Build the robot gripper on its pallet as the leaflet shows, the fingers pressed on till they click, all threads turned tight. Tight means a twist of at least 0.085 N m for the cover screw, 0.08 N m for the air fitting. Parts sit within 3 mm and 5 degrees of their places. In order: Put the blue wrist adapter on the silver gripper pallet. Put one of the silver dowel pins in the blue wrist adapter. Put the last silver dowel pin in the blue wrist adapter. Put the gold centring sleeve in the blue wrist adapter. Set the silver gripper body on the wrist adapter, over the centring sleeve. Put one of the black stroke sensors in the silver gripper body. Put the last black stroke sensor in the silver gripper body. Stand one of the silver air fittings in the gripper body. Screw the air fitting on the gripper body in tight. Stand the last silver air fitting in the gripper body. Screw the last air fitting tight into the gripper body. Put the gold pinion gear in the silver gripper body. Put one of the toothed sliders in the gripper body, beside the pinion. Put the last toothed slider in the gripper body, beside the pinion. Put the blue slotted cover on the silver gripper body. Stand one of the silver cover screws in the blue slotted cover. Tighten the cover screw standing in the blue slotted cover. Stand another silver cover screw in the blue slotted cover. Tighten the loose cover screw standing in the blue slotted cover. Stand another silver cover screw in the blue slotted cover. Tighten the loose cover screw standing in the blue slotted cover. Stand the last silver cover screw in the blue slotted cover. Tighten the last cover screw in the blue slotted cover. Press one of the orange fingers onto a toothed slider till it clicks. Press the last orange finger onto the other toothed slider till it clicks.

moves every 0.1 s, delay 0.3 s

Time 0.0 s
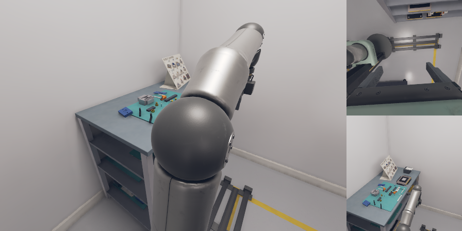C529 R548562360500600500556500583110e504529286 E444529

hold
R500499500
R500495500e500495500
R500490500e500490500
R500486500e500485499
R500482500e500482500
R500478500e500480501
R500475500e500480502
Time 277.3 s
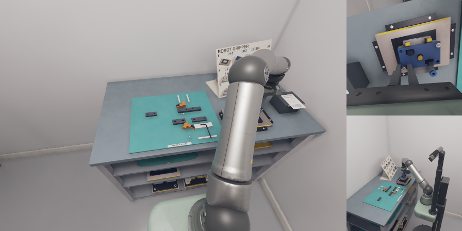C549 R613643394500600500400500496015e549558335 E491549

R499492500499461500500
R500495500499453500500
R500497500500448500500
R500498500500446500500
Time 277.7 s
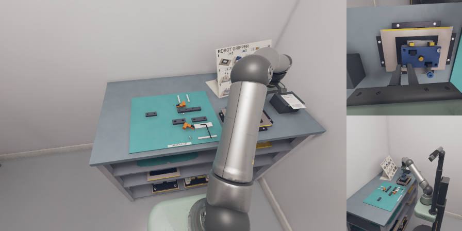C549 R613640394500600500406500466015e551555333 E491549

R500499501500446500500
R500500501500447501500
R500500500500447501500
R501500500500446500500
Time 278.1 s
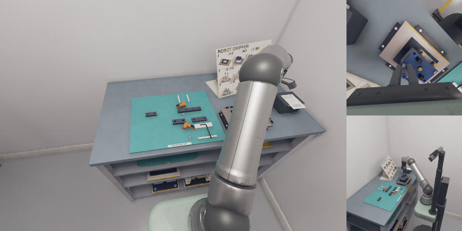C549 R613638394501600500468500405015e555552329 E491549

R500500500500446500500
R500500500500447500500
R500500500500446500500
R500500500500446500500
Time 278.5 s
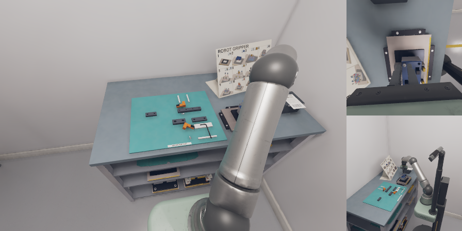C549 R613639394500600500548500412015e561551326 E491549

R500500500500447500500
R500500500500447500500
R500500500500446500500
R500500500500446500500
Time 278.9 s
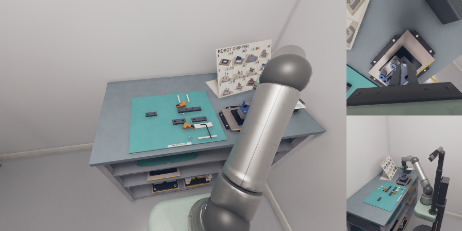C549 R613639394500600500594500466015e565550322 E491549

R500500500500446500500
R500500500500447500500
R500500500500447500500
R500500500500446500500
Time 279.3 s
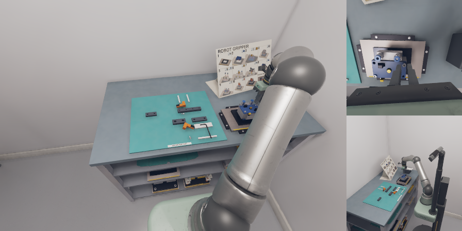C549 R613639394500600500584500554015e570550319 E491549

R500500500500446500500
R500500500500447500500
R500500500500447500500
R500504500500449500500
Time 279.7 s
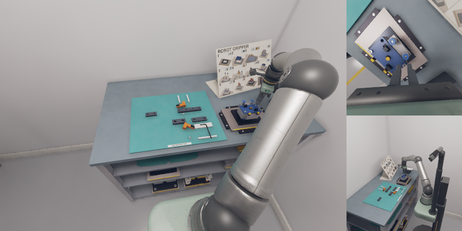C549 R613638394500600500517500599015e575551316 E491549

R500507500500454500500
R500509500500464500500
R500510500500474500500
R500507500500483500500
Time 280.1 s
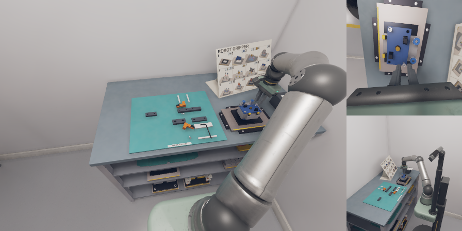C549 R613640394500600500444500583015e580553314 E491549

R500503500500490500485
hold
R499500500500499500500
hold
